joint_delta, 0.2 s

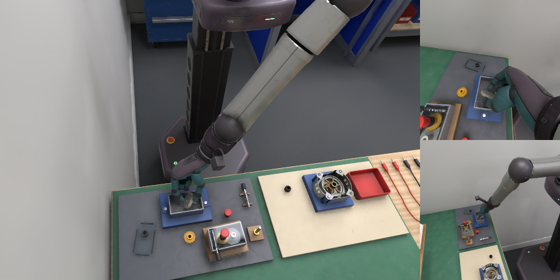R joints -13 78 -34 97 50 -5 75, 535 -224 84, 48 -1 -88, -27 -95 -14, 12, tips 15 28 124, 15 65 125, 6 44 74, -10 40 66, -21 39 59. Torso joints 902. Camera 806 -297 803, -51 21 -83, 25 97 9

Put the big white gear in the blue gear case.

R516494506500490494495501t500500500i500501500m500500500r500500500l501500500
